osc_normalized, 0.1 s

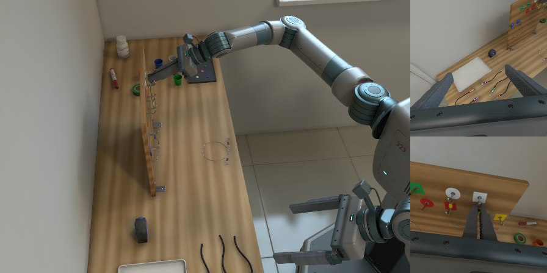R 583 -753 299, 79 -38 -49, -43 -90 2, 6. L 626 29 448, 52 -61 -60, -80 -60 -8, 128. Base. Camera 1034 350 1289, -35 -58 -74, -86 52 0

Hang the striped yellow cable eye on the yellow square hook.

[-0.004, 0.006, 0.007, 0.024, 0.038, 0.008, 1.00, 0.000, 0.000, 0.000, 0.000, 0.000, 0.000, -1.00, 0.000, 0.000, 0.000]
